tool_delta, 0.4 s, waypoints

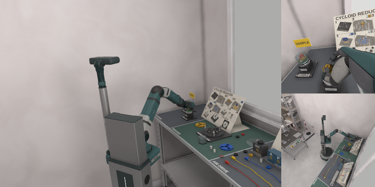R 359 802 2170, -7 63 77, 100 0 9, 4, tips 18 33 106, 18 60 108, 6 44 66. Base. Camera 906, -3 28 96, 99 11 0

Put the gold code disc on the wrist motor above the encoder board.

R489500509500500500496t500502499i501496498m500500500 B500500500
